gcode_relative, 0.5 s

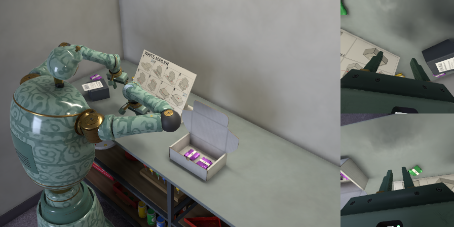R 413 -186 949, 26 1 -97, -4 100 0, 26. L 539 119 947, 27 9 -96, -27 96 1, 75. Base. Camera -544 -1257 2053, 59 54 -60, 67 -74 -1

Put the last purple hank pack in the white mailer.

T2 G91 G1 X34.3 Y136.5 Z6.5 A0.3 B-0.7 C28.2 S79.2
